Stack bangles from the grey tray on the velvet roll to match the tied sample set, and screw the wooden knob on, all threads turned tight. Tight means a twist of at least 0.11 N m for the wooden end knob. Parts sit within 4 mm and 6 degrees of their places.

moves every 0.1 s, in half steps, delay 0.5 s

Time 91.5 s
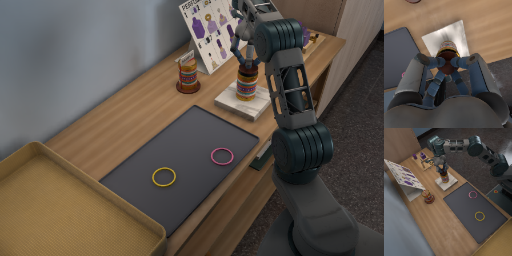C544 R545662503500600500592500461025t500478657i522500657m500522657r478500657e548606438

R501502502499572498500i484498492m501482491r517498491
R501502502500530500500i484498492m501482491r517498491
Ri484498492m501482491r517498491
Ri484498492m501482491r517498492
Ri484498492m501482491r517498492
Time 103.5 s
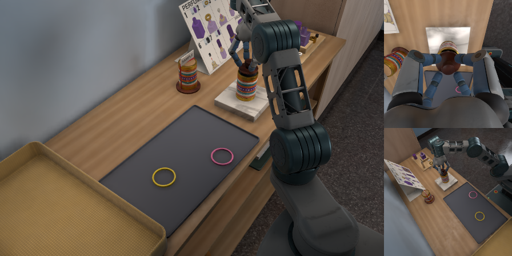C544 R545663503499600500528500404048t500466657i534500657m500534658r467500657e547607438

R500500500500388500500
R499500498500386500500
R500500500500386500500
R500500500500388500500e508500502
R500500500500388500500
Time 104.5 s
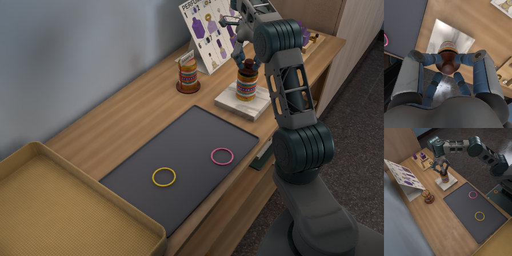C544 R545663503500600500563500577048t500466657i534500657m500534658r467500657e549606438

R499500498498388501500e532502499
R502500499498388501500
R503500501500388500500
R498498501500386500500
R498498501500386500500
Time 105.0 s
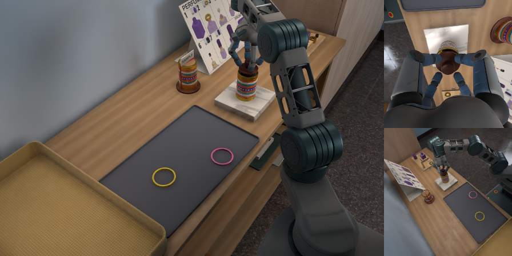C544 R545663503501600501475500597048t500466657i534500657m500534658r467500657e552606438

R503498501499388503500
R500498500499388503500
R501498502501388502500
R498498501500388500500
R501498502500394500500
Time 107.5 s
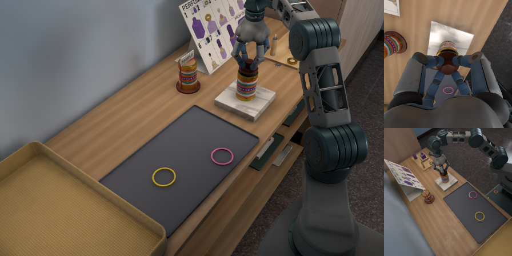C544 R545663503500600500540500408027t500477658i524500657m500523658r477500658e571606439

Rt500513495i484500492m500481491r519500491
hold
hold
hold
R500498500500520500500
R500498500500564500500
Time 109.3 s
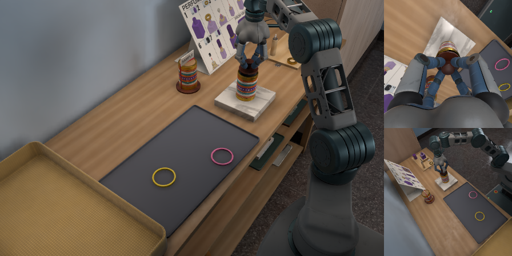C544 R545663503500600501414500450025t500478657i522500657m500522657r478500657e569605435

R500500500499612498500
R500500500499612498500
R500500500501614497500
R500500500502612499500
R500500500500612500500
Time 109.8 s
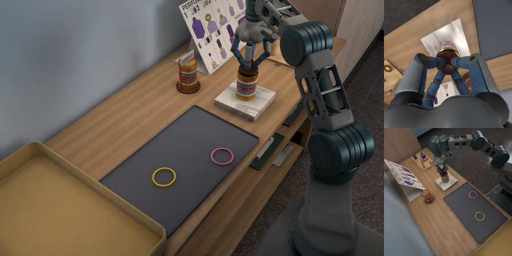C544 R545663503499600500412499548025t500478657i522500657m500522657r478500657e564608436

R500500500500612500500
R500500500499614498500
R500500500499612498500
R500500500500612500500
R500500500500612500500
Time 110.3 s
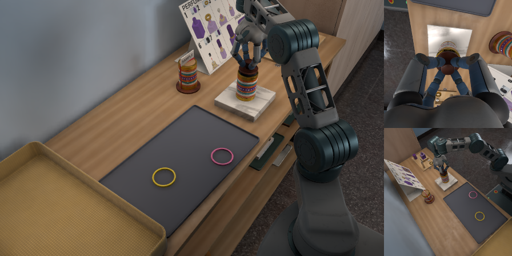C544 R545663503500600501496499600025t500478657i522500657m500522657r478500657e555607438

R500500500500614500500
R500498500500614500500
R500498500500612500500m499474486
R500500500500612500500m499475486
R500500500502614499500m499475486
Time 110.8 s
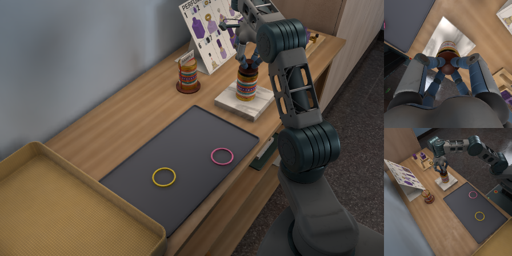C544 R545663503500600499589500545025t500478657i522500657m500522657r478500657e549607438

R500500500502614499500m499475486
R500500500500612500500t500516492i476500487m499475486
R500500500500612500500m499475486
R500500500500608500500m499475486
R500500500500572500500m499475486
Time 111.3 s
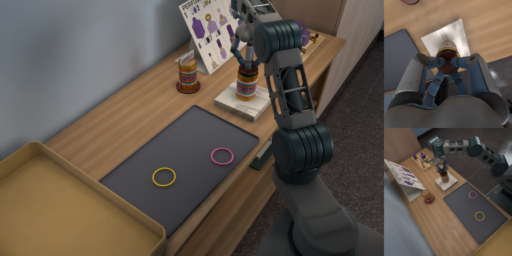C544 R545663503500600499590500455025t500478657i522500657m500522657r478500657e548607438

R500498500500530500500m499475486
Rm499474486
Rm498474486
Rm498474486
Rm498474486
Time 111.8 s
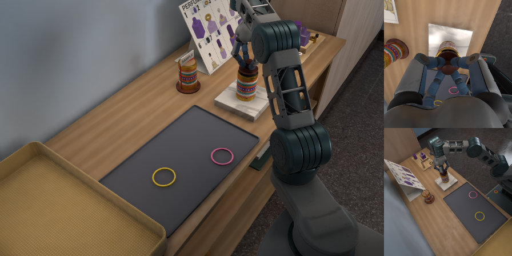C544 R545663503499600500512500401025t500478657i522500657m500522657r478500657e547607438

Rm498474486
Rm498474486
Rm498474486
Rm498474486r525500487
Rm498474486
Rm498474486
Rt500512495i482500491m498481491r519500491
Rt500506498i490500496m499489496r510500496
Rt500501500i499500500m500499500r501500500
Rt500498500i502500500m500502500r498500500
Rt500496499i504500499m500504499r496500499
Rt500491499i509500499m500509499r491500499
Rt500490500i510500500m500510500r490500500
Rt500494500i507500500m500507500r493500500
hold
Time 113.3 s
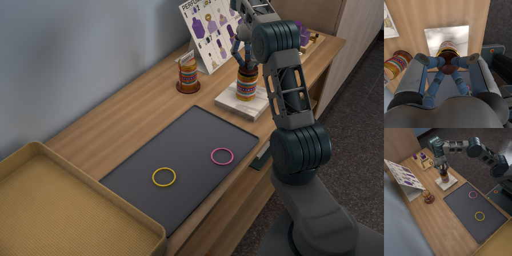C544 R545663503500600500506500400028t500476658i524500658m500524658r476500658e547607438

R500498500500478500500i501500500
R500498500500436500500
R500500500500402500500
R500500500500390500500
R500500500500388500500e506500501
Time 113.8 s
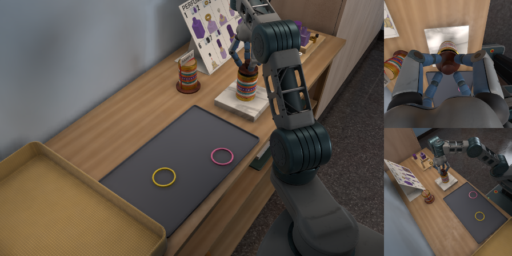C544 R545663503500600500508500400047t500467657i533500657m500533657r466500657e547607438

R499500498500388500500
R500500500500388500500
R497500499500388500500
R500500500500388500500
R502500499500388500500e511500503
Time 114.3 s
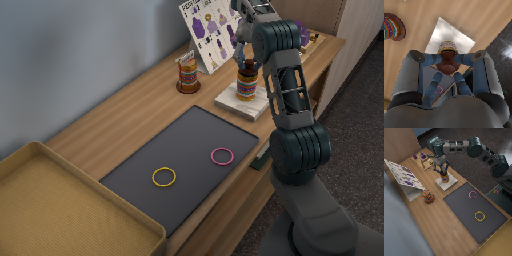C544 R545663503500600500577500436047t500467657i533500657m500534657r466500657e548606438

R500500500500388500500
R500500500500388500500
R500500500498388501500
R500500500498388501500
R502500499500388500500
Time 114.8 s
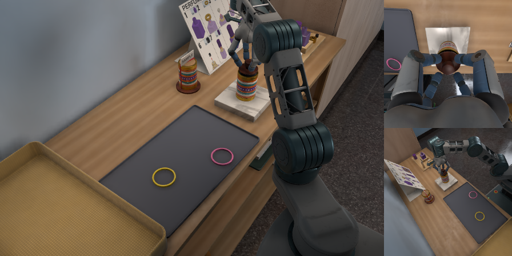C544 R545663503500600500595500532048t500467657i533500657m500534657r466500657e549606438

R499500498500388500500
R500500500500388500500
R502500499500388500500
R502500499500388500500
R500498500500388500500
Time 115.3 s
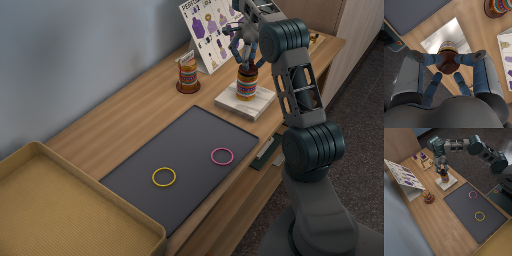C544 R545663503500600500521500598048t500467657i533500657m500534657r466500657e553606438

R498498501500388500500
R500498500498390501500
R500498500498390501500
R501498502501388502500
R499498503501390502500
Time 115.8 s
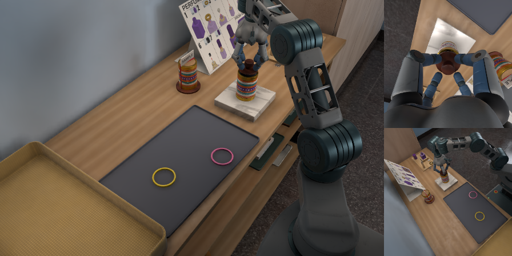C544 R545663503501600500427500568048t500467657i533500657m500534657r466500657e561606436

R501496502501392502500e522500505
R499496503500394500500
R499496503500392500500
R501500502500390500500
R502504499500390500500
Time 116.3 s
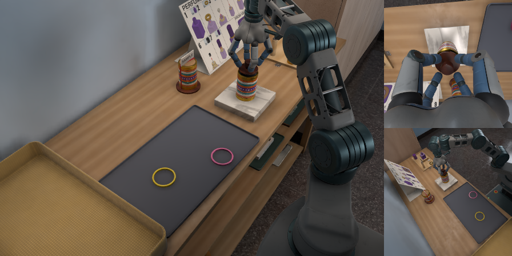C544 R545663503500600500404500472048t500467657i533500657m500534657r466500657e568606435

R499504498498390501500
R499500498498388501500
R499500498501406502500
R502500499501448502500
hold
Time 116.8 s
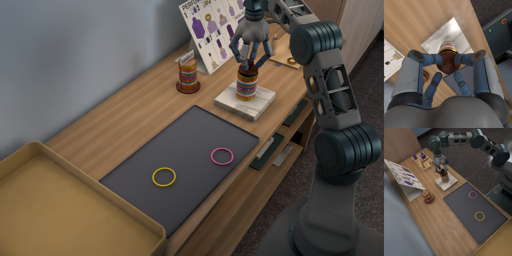C544 R545663503500600500472500404048t500467657i533500657m500534657r466500657e572608438

hold
hold
Rt500502500i498500500m500497500r503500500
Rt500511500i489500500m500489500r511500500
Rm500489500r511500500
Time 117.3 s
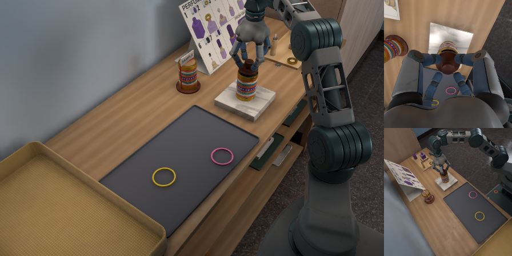C544 R545663503500600500536500407048t500467657i533500657m500534657r466500657e572606439

Rt500511500i489500500m500488500r512500500
Rt500501499i498500499m500498499r503500499
Rt500505497i491500496m500490495r509500495
Rt500512493i482500490m500481489r518500489
Rt500515492i477500487m500476487r523500487
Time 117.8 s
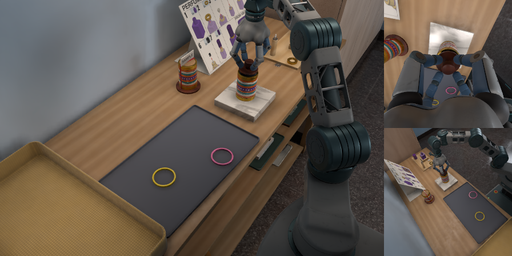C544 R545663503499600500535500406032t500475657i526500657m500526657r474500657e572606439

Rt500514493i478500488r522500488
hold
hold
hold
R500498500500502500500
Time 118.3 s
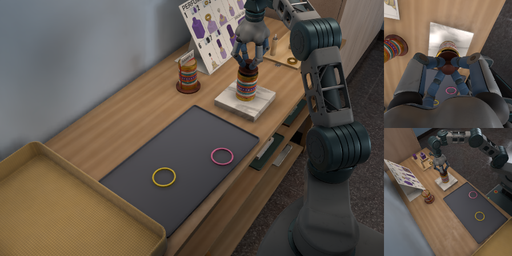C544 R545663503500600500535500406025t500478656i522500656m500522656r478500656e572606439

R500498500500536500500
R500498500500580500500
R500498500500606500500
R500498500500612500500
R500498500500612500500
R499498498500612500500e499504494
R500498500499612498500
R500498500499612498500e493514497
R499498498500612500500
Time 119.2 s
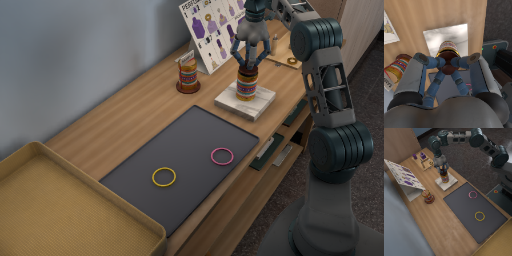C544 R545663503499600500477500403025t500478656i522500656m500522656r478500656e571605437

R500498500500610500500e477506498
R500498500500610500500
R499498498502612499500
R499498498502612499500
R499498498500612500500
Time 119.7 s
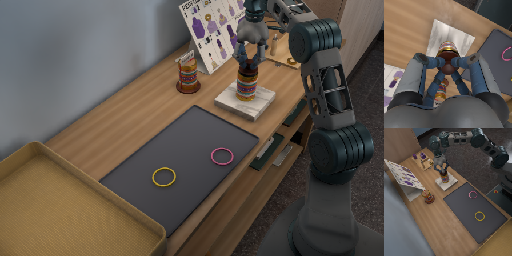C544 R545663503500600500405500470025t500478656i522500656m500522656r478500656e570606436

R500498500500610500500
R498498501499610498500
R500498500499612498500
R500498500502612499500
R500498500502612499500
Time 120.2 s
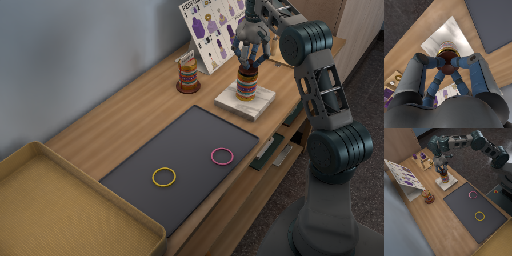C544 R545663503500600500425500566025t500478656i522500656m500522656r478500656e563607436

R500498500500610500500
R500498500500610500500
R500498500500612500500
R500498500499612498500
R500498500499612498500
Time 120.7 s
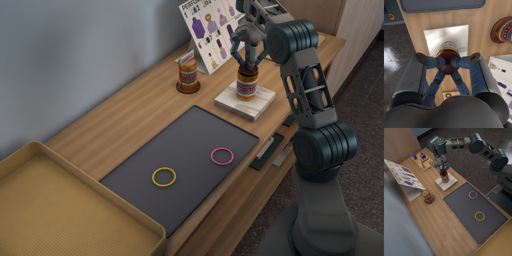C544 R545663503500600500517500598025t500478656i522500656m500522656r478500656e555607438

R500498500502612499500
R500498500502612499500
R500498500500612500500
R500498500500612500500
R500498500500612500500
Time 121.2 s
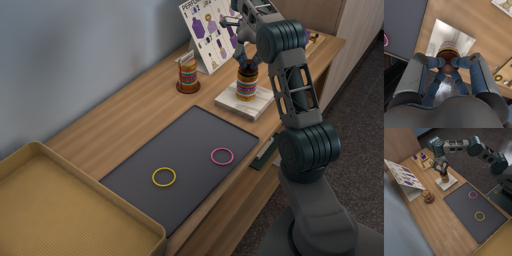C544 R545663503500600499593500536025t500478656i522500656m500522656r478500656e549607438

R500498500502612499500
R500500500500614500500
R500500500500612500500
R500502500500578500500
R500502500500534500500
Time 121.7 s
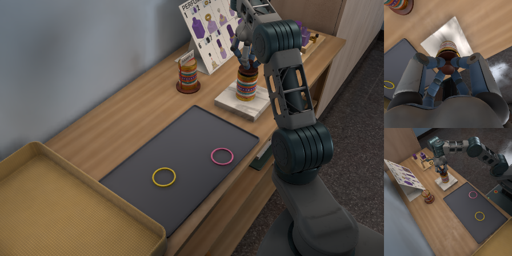C544 R545663503500600499580500439025t500478656i522500656m500522656r478500656e548607438

hold
Rt500513494i478499488r521499489
hold
Rt500508497i487499494m500486493r513499494
Rt500501499i498500499m500498499r502500499
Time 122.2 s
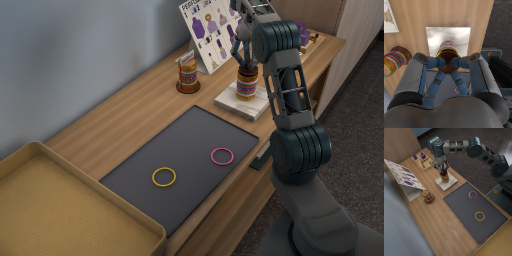C544 R545663503500600500508500400024t500478656i522500656m500522656r479500656e547607438

Rt500498500i502500500m500502500r498500500
Rt500496500i504500500m500504500r496500500
Rt500492500i508500500m500509500r491500500
Rt500479501i521500501m500522501r478500501
Rt500482501i518500501m500518501r481500501
Rt500488501r487500501
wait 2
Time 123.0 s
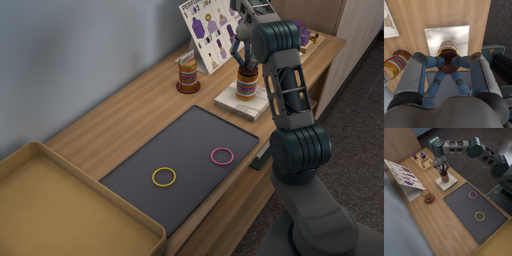C544 R545663503499600500507500400031t500475656i525500656m500525656r475500656e547607438

hold
hold
R500496500500494500500
R500484500500480500500
R502472499500470500500
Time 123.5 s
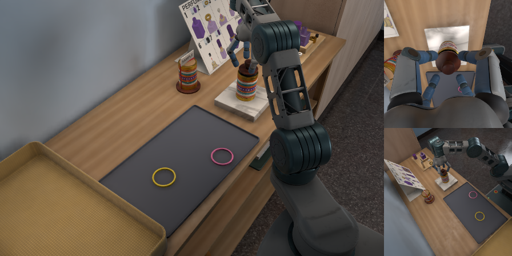C544 R545663503499600500507500400069t500456657i544500657m500544658r456500657e547607438

R502464499500472500500
R501462497500476500500e542470476
R498460497501480502500e537478484
R503452489501478502500
R508442464500470500500
R513438438500464500500
